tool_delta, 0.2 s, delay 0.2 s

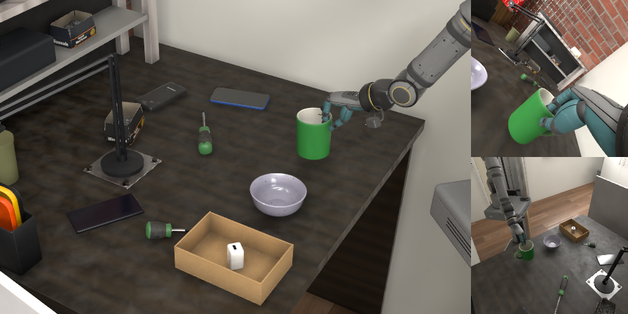R 219 841 1351, -26 95 19, -76 -33 56, 0, tips 12 32 104, 18 43 105, 3 45 105. Camera 963, 1 57 82, 100 -1 0

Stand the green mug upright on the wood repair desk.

R500485507500500500500t504523489i497483492m501490495
